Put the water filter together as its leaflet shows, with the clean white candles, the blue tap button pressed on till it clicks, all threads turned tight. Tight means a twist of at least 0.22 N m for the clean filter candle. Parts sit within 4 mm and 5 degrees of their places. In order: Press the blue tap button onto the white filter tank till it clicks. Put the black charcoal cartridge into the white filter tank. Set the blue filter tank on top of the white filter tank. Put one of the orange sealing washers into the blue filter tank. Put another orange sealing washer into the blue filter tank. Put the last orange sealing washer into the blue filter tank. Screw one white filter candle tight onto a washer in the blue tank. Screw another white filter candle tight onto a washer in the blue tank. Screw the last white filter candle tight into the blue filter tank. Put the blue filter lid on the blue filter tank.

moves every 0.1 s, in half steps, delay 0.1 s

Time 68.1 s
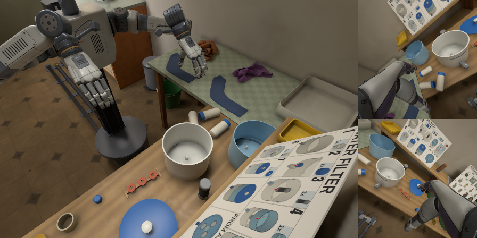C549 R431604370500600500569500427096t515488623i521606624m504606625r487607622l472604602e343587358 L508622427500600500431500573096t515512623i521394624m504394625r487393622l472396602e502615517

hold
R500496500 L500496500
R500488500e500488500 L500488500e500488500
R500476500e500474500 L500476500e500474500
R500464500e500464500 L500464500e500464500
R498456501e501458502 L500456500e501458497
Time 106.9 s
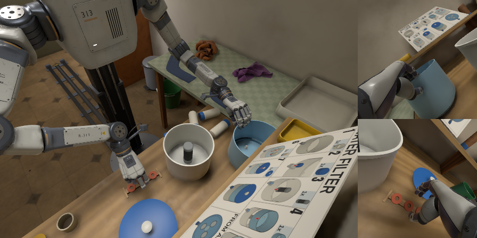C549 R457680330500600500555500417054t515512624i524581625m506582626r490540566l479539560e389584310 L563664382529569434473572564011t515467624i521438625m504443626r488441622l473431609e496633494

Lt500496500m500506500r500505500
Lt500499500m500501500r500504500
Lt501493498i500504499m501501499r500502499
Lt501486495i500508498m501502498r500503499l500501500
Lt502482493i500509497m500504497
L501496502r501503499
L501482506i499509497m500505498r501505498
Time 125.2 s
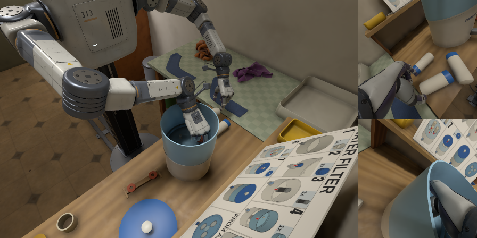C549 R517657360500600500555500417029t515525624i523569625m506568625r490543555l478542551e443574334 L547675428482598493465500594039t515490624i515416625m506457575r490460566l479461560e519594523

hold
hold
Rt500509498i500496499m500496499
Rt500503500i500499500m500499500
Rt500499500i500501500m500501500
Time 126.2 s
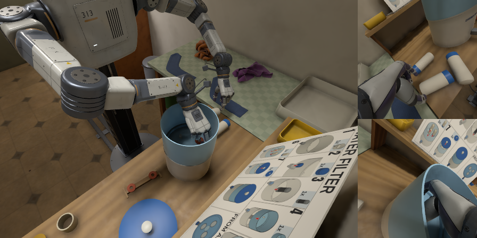C549 R517649359500600500555500417045t514517624i524576625m506577626r490542559l478540554e443569333 L548675428482598493465500594039t515490624i515416625m506457575r490460566l479461560e519594523

R500398500r500499504l500500503
R494388499r500500504l500500503e487434482 Le498500501
R479388489r500500502l500500502e472426475
R457398477r500500502
R430426464r500500502l501500501
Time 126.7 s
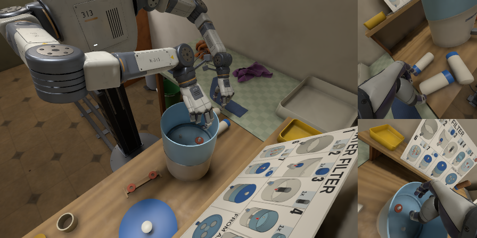C549 R513621357500600500555500417045t514517624i524577625m506577626r490541564l478540558e436552326 L548675428482598493465500594039t515490624i515416625m506457575r490460566l479461560e519594523

R408452451l501500501
R398476446e404472445
R394494444l500499501
R399522448r500499500
R405548451
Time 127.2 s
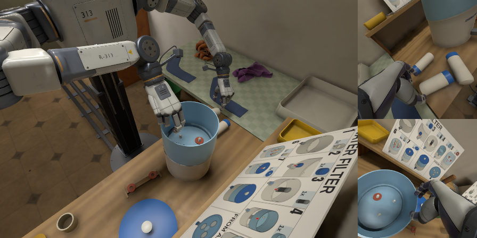C549 R486616343501600500555499417045t514517624i524577625m506577626r490541566l479539559e410547312 L547675428482598493465500594039t515490624i515416625m506457575r490460566l479461560e519594523

R420572458e422534473
R434590466e439542482
R441602471e449552487
R447604472e454556491 Le498500501
R447604472e455558495
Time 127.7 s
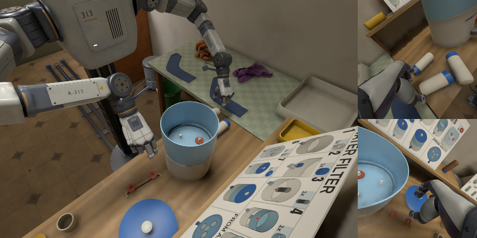C549 R467640334500600500555500417045t514517624i524577625m506577626r490540566l478539560e393560307 L548675428482598493465500594039t515490624i515416625m506457575r490460566l479461560e519594523

R447604472e457556499
R445604473e458550500
R445604473
R448600474e450564510
R451594474
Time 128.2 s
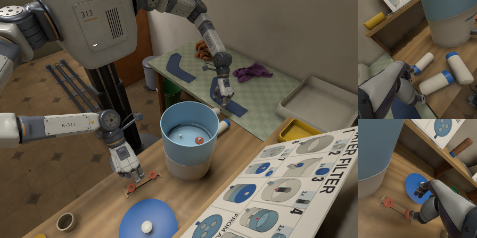C549 R453668326500600500555500417045t514517624i524577625m506577626r490540566l478539560e381576308 L548675428482598493465500594039t515490624i515416625m506457575r490460566l479461560e519594523

R462570481
R475546487
R489526493
R493514497
R497504499
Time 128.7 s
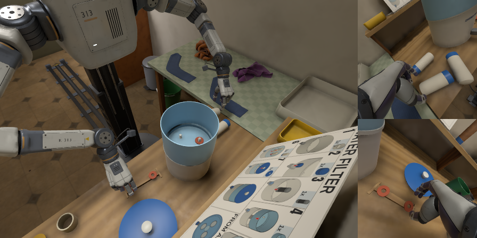C549 R447680323500600500555500417045t514517624i524577625m506577626r490540566l478539560e376582309 L548675428482598493465500594039t515490624i515416625m506457575r490460566l479461560e519594523

hold
hold
R500500500
R500504500
R500516500
R500528500
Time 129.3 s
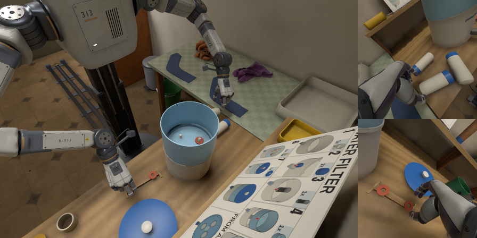C549 R446681323500600500555500417045t514517624i524577625m506577626r490540566l478539560e376583310 L548675428482598493465500594039t515490624i515416625m506457575r490460566l479461560e519594523

R499532498e514514503
R500532500
R503530501
R500526500
R500516500
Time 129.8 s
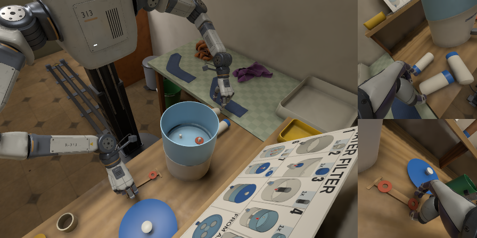C549 R447690323500600500555500417045t514517624i524577625m506577626r490540566l478539560e379588311 L548675428482598493465500594039t515490624i515416625m506457575r490460566l479461560e519594523

hold
hold
hold
Rt501505500i500495500m500495500
hold
Rt500505500i500495500m500495500
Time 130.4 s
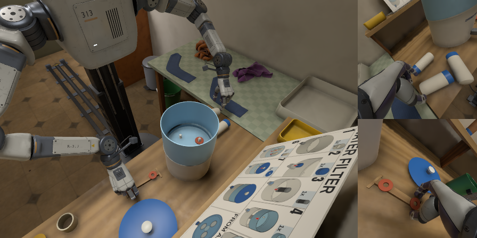C549 R447691323500600500555500417038t515520624i524573625m506573626r490540566l478539560e379588311 L548675428482598493465500594039t515490624i515416625m506457575r490460566l479461560e519594523

Rt500504500i500495500m500494500
Rt500504500i500495500m500495500
Rt500504500i500495500m500494500
Rt500502500i500499500m500499500
Rt500507498i500498499m500497498r500500499l500500499
Rt501512498i499496499m500496498r500500497l501500497
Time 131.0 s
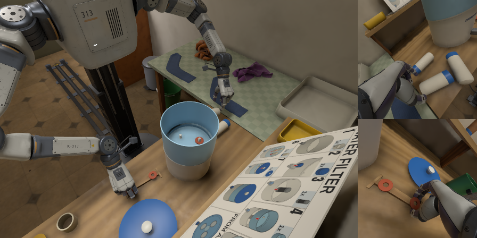C549 R447691323500600500555500417031t515522625i524569626m506568626r490540566l478539560e379588311 L548675428482598493465500594039t515490624i515416625m506457575r490460566l479461560e519594523

Rt501512497i499495499m500494498
R501486502500498500500t501512498i499494499r500500497l501501497
R504464502500494500500m500493498r500500497l501501497e475488497
R509436506500484500500r500500497
R515412512500470500500r500500497l500500498
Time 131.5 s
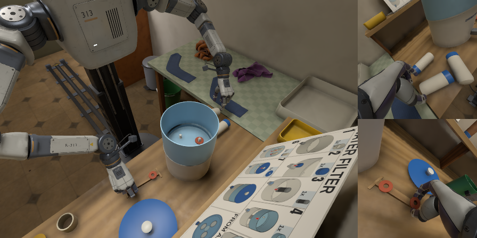C549 R447686323500600500558500419030t515524625i524569626m506568625r490540561l479540555e375585310 L548675428482598493465500594039t515490624i515416625m506457575r490460566l479461560e519594523

R521396515500458500500e469428484
R524388520500452500500t501512497m500494498r500501497l500500498e473418486
R525386522500448500500e462432496
R525386522503448501500e464430499
R525386522503448501500r499501499l500501499e476424499
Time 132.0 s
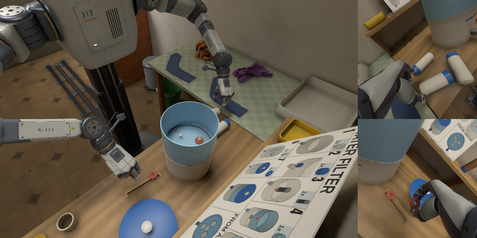C549 R453656328500600499586500450029t515524624i524568626m506568625r490541557l479540552e366565308 L548675428482598493465500594039t515490624i515416625m506457575r490460566l479461560e519594523

R530382521500448500500e480428503
R535388525500446500500
R542396533502442499500r500502499l500501499e514434503
R556412545501438502500e544440498
R575436559501438502500e585446496
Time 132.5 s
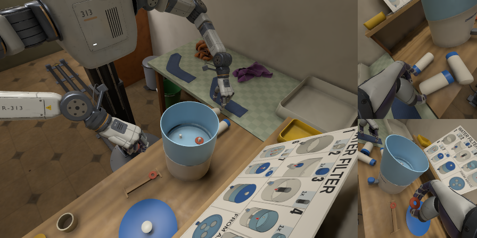C549 R462626336500600500600500500029t515524624i524569626m506568625r490542556l478541551e368547308 L547675428482598493465500594039t515490624i515416625m506457575r490460566l479461560e519594523

R589462567500440500500e612458498
R595486573500444500500e624484502
R595498573500448500500e622510506
R590500571502450499500e613528512
R573500560502458499500e591534514
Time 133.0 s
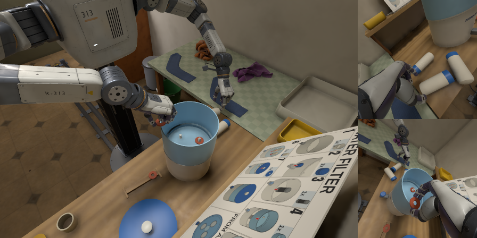C549 R487619355500600499586501551029t515524624i524569626m506568625r490543556l478542551e400544309 L548675428482598493465500594039t515490624i515416625m506457575r490460566l479461560e519594522

R551500544502470499500e565528513
R530500526502482499500
R516500514500490500500
R507500507500494500500t500510498m500495499
Rt499508498i500495499m500496499
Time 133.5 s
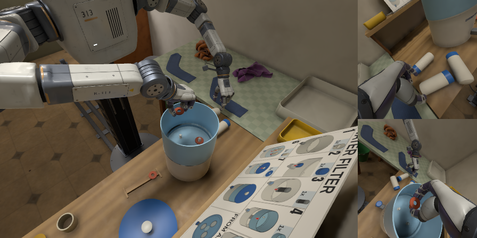C549 R498619364500600500573500568029t515524624i524569626m506568625r490543556l478542551e411548312 L548675428482598493465500594039t515490624i515416625m506457575r490460566l479461560e519594522

hold
Rl500500501
Rt501509499i499496499
R501514497
R501538497
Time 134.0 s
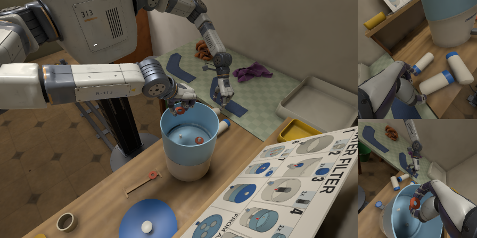C549 R498619364500600500572500569030t514523624i524568625m506568626r490543556l478542551e411549312 L548675428482598493465500594039t515490624i515416625m506457575r490460566l479461560e519594523

R501564497
R501584497e510540501
R499592498e514544503
R500594500e516550507
R500584500
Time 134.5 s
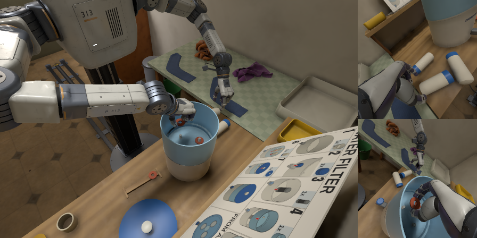C549 R498639364499600500572500569030t515523625i524568625m506568626r490543556l478542551e415561313 L548675428482598493465500594039t515490624i515416625m506457575r490460566l479461560e519594523

R500566500
R500546500
R500530500
R500520500
R500516500
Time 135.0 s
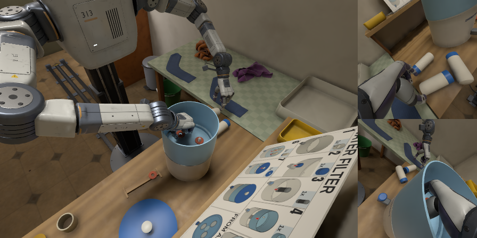C549 R498654364500600500572500569030t515523625i524568625m506568626r490543556l478542551e416569314 L548675428482598493465500594039t515490624i515416625m506457575r490460566l479461560e519594523

R500516500499500498500t502510498l501500500
R500518500
R500514500
R500506500
Rt500510498i499495499
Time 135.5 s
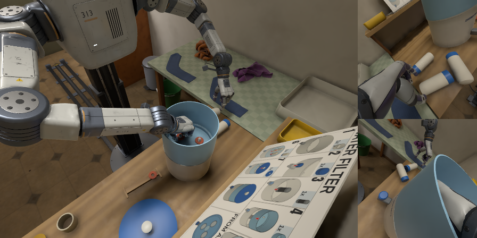C549 R498657364500600500573500569030t516524625i524569626m506568626r490543556l478542551e416572314 L547675428482598493465500594039t515490624i515416625m506457575r490460566l479461560e519594523

Rt500511497m499495498
Rt500512497i499494498m499494498
Rt500506499i500497499m500497499
Rt500500501i501500500m501500500
Rt500497500i500502500m501503500
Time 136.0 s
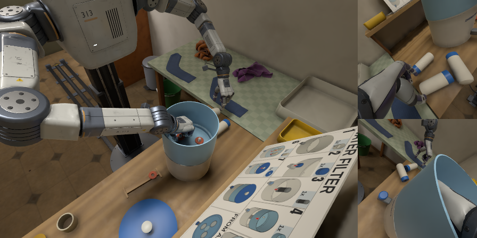C549 R498658364500600500572500569030t516524624i524569625m506568625r490543556l478542551e416572314 L548675428482598493465500594039t515490624i515416625m506457575r490460566l479461560e519594523

Rt500496500i500504500m500504500
R499490498t500492500i499508500m500509500r500499502l500499501
R499470498t500492500i500506500m500509500r500500504l500498504e497474495
R502446499t499496500m500504500r500499503l500499503e496458493
R501428502t499500500r500498506l501499505e493452493
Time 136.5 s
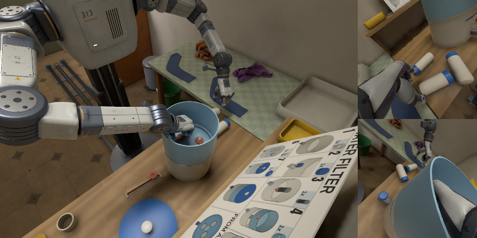C549 R498653363500600500572500569047t516515625i524577625m507578626r490542559l478540554e416567314 L548675428482598493465500594039t515490624i515416625m506457575r490460566l479461560e519594523

R500408500e487446491
R497392499r500501503l501499504e480442491
R485388495501494502500r500500502l500500502e466444488
R466396488501486502500r500500502e457456487
R440420479500476500500l500500501e437478483
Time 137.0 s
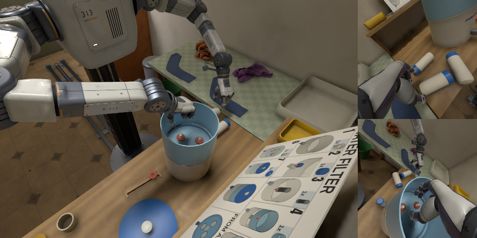C549 R496626363500600500570500571046t515516625i524577625m506577626r490541565l479539559e408552310 L548675428482598493465500594039t515490624i515416625m506457575r490460566l479461560e519594522

R413450467500466500500e412500477
R394476458501458502500r500499501e407514480
R387498455501454502500e409520486
R398520458501452502500
R415544459501448502500
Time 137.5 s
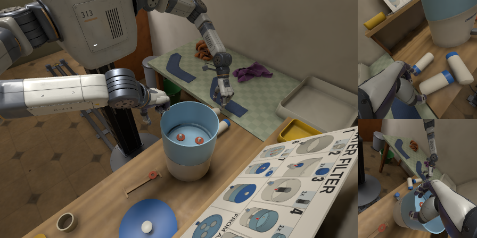C549 R470617353501600499541500591046t515516625i524577625m506577626r490540566l479539560e385555306 L547675428482598493465500594039t515490624i515416625m506457575r490460566l479461560e519595523

R443574462499446503500
R477602467499446503500e534548502
R501618471499448503500e561554507
R514620477501454502500e571558512
R518620479500456500500e577558518
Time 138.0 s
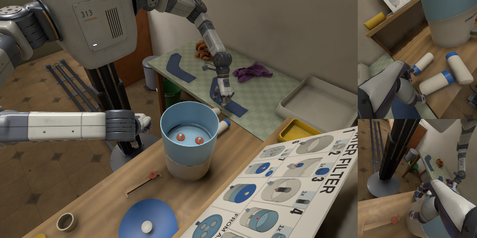C549 R461641344500600500494500600046t515516625i524577625m506577626r490540566l479539560e393569307 L548675428482598493465500594039t515490624i515416625m506457575r490460566l479461560e519594522

R518618479498454501500
R516614480497456499500
R516610480499458498500
R514592484500464500500e564550538
R510564489498476501500e547530530
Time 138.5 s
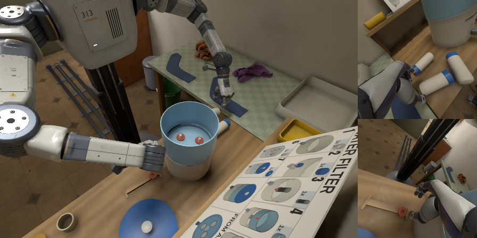C549 R466672338500600501455499589046t515516625i524577625m506577626r490540566l479539560e412586316 L548675428482598493465500594039t515490624i515416625m506457575r490460566l479461560e519594523

R507538493497484499500
R502524496
R501512497499496498500
hold
hold
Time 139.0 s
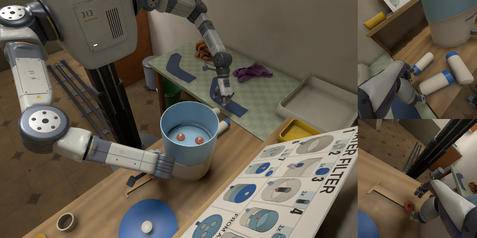C549 R467680337500600500445500584046t515516625i524577625m506577626r490540566l479539560e417589320 L547675428482598493465500594039t515490624i515416625m506457575r490460566l479461560e519594523

hold
R502516499
R502530499
R500534500
R499532498
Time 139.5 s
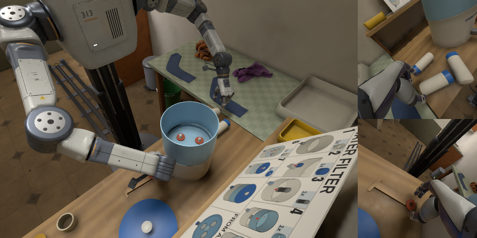C549 R467685337500600500445500584046t515516625i524577625m506577626r490540566l479539560e418593322 L548675428482598493465500594039t515490624i515416625m506457575r490460566l479461560e519594523

R500532500
R500528500
R500516500
hold
hold
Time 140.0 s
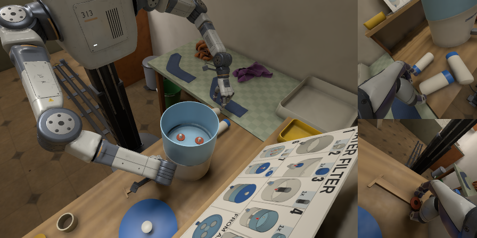C549 R467691337500600500445500584046t515516625i524577625m506577626r490540566l479539560e419597324 L548675428482598493465500594039t515490624i515416625m506457575r490460566l479461560e519594523

hold
R500500500t500506500i500495500m500494500
hold
Rt500506500i500495500m500494500
Rt500505500i500495500m500494500
Rt500505500i500495500m500494500
Rt500500499i500495500m500499499
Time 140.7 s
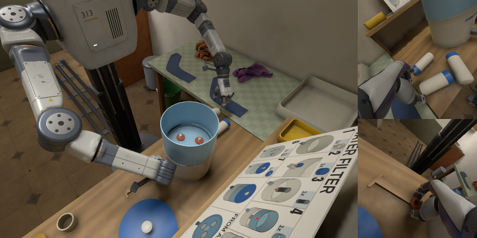C549 R467691337500600500445500584032t515523625i524570625m506569626r490540566l479539560e419596324 L548675428482598493465500594039t515490624i515416625m506457575r490460566l479461560e519594523

Rt500504499i500499500m500498499
Rt501509498i499499499m500496498r500501499l500500499
Rt501514498i499497499m500494499r500500497l501500497
Rt501514497i499495499m500493498
R500486500t501512497i499494499r500500497l501501497
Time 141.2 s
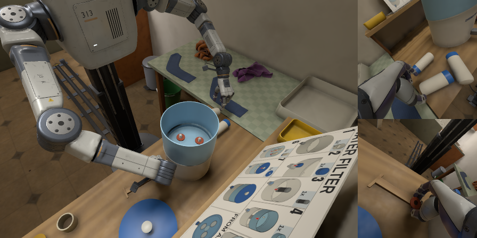C549 R467691337500600500445500584030t515525625i524570625m507569626r490540564l479539558e419596324 L548675428482598493465500594039t515490624i515416625m506457575r490460566l479461560e519594523

R500464500r500500497l501500497e494472483
R500434500r500500497l500500498e488454470
R500408500500498500500r500500497l500500498e479442463
R500392500e475436464
R500382500501498502500t500512498r500501497l500501498e475434468
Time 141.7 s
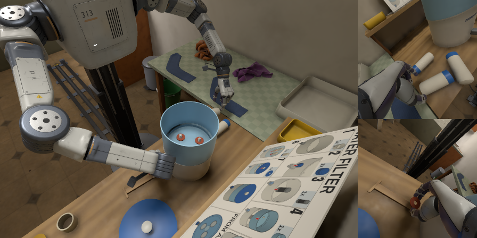C549 R467675337501600499444501583029t515525624i523569625m507569626r490540560l479540554e415584316 L548675428482598493465500594039t515490624i515416625m506457575r490460566l479461560e519594523

R500380500501496502500e481434474
R500380500e482436478
R500378500501498502500r499501498l500501499e482436483
R503380501501496502500e488440489
R514386503500490500500e508444497
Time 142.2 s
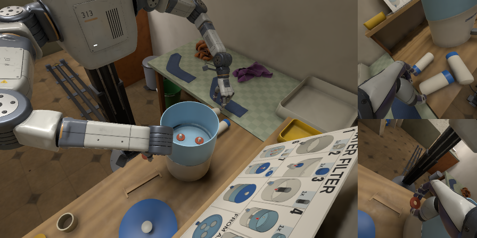C549 R467641337500600500442501581029t515525625i523569625m507568626r490541557l478541552e409566311 L548675428482598493465500594039t515490624i515416625m506457575r490460566l479461560e519594523

R533398508500480500500t500512497i500494499r500502499l500501499e532450510
R563418515501468502500e573464530
R593450520501454502500e612480555
R610476525500444500500e630494576
R616492527498442501500e630498598
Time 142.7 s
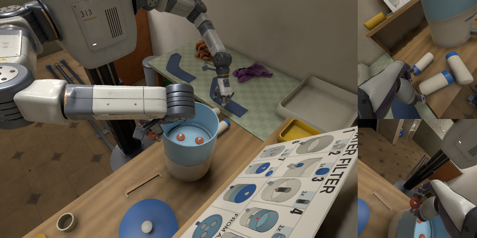C549 R483619340500600500421500561029t515525624i524569626m507568626r490543556l478542551e431557321 L547675428482598493465500594039t515490624i515416625m506457575r490460566l479461560e519594522

R596500525498452501500e609510595
R566502518497466499500
R539502509499478498500
R523502502499486498500
R512502500
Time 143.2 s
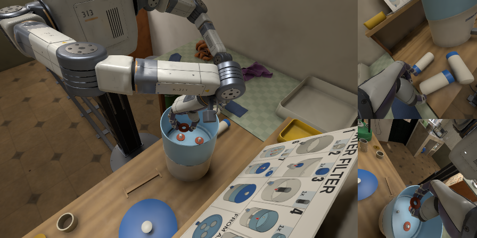C549 R502619345500600500405500530029t515525624i524569626m507568626r490543556l478542551e449559339 L548675428482598493465500594039t515490624i515416625m506457575r490460566l479461560e519594523

R504502500500498500500e505492508 Le502500499
Re501494502
hold
R500500500
hold
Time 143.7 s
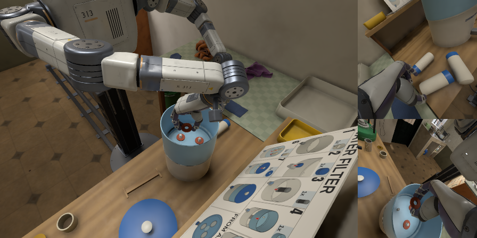C549 R503619345500600500404500529029t515525624i524569626m507568626r490543556l478542551e450558340 L548675428482598493465500594039t515490624i515416625m506457575r490460566l479461560e519594523

hold
R501526502
R501554502
R502576499t502512497e505560511
R502588499e503568517
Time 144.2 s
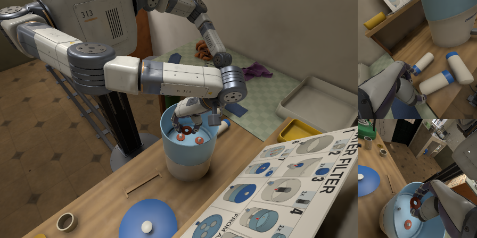C549 R503626345500600500404500529029t515525624i524569626m507568626r490543556l478542551e451566342 L548675428482598493465500594039t515490624i515416625m506457575r490460566l479461560e519594523

R500596500
R500590500
R501574502
R501556502
R500538500
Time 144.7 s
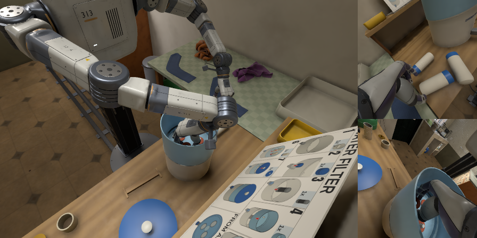C549 R504650345500600500404500529029t516525624i524569626m507568625r490543556l478542551e453580350 L548675428482598493465500594039t515490624i515416625m506457575r490460566l479461560e519594523

R500524500
R499518498
R500516500
R500516500
R500518500
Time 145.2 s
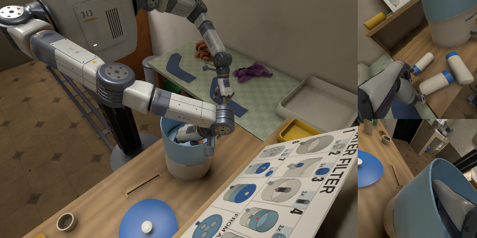C549 R504656345500600500404500529029t516525624i524569626m507568625r490543556l478542551e454583354 L548675428482598493465500594039t515490624i515416625m506457575r490460566l479461560e519594523

hold
hold
Rt500512497i499494498m499494498
hold
Rt500509498i499495499m500496499
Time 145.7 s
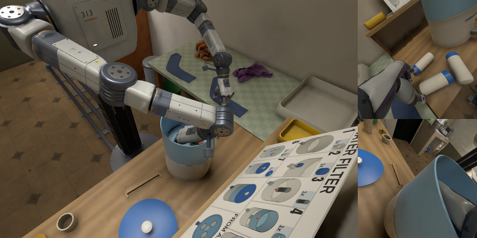C549 R503658345500600500404500529029t516525624i524569625m506568625r490543556l478542551e455584355 L547675428482598493465500594039t515490624i515416625m506457575r490460566l479461560e519594523

Rt500503500i500498500m500499500
R502502499500498500500t500499500i500501500m501501500
Rt500497500i500503500m500503500
R500500500t500495500i500505500m500505500
R500482500t500493500i500507500m500508500r500498504l500498503
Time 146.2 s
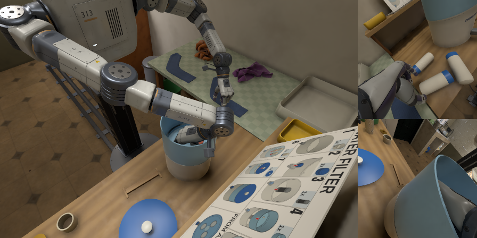C549 R504658345500600500404500528033t516522624i524571625m506570625r490543556l478542551e455584355 L547675428482598493465500594039t515490624i515416625m506457575r490460566l479461560e519594523

R500460500500502500500t500494500i500505500r500499504l500499503
R500438500t500498500i500502500m500502500r500498507l501498505
R498422501t500501500i500499500r500500504l501499503
R500402500r500500503
R498390501501504502500r500500502l500500502e490438466
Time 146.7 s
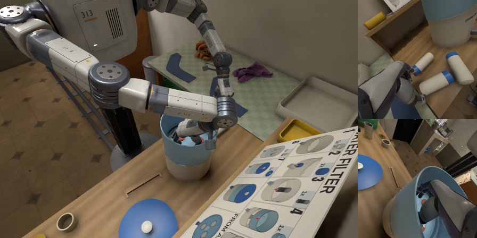C549 R504642345500600500404500529044t515517624i524576625m506576625r490541563l478540556e451574344 L548675428482598493465500594039t515490624i515416625m506457575r490460566l479461560e519594523

R492390505503518505500r500500502e491420470
R486396511504532510500r500500502l500500502e491418478 Le500500500
R479422516507548515500e484448475
R474450519511562517500r500499501l500500501e469486463
R471472518514568515500r500499501
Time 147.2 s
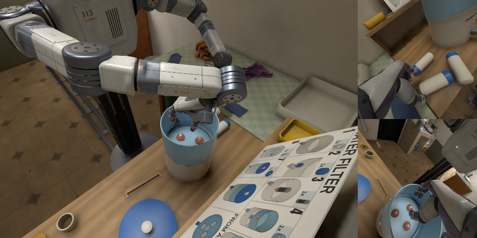C549 R500616348493600504416492554043t516518624i524576625m506576625r490541565l478540558e446559336 L548675428482598493465500594039t515490624i515416625m506457575r490460566l479461560e519594523

R470486516516568514500
R471492511517568513500
R474496507520568509500l501499501
R476498499520570506500
R478502490520570506500
